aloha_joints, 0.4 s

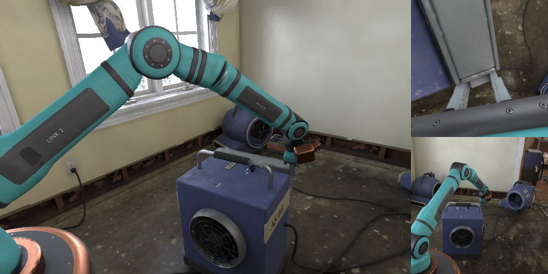R joints 22 52 74 16 38 48, 1036 -348 475, 34 5 -94, 93 15 34, 37. Camera 147 -731 983, 66 66 -35, 69 -72 -6
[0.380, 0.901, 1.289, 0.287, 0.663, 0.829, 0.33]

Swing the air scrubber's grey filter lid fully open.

[0.359, 0.845, 1.329, 0.164, 0.619, 0.920, 0.24]
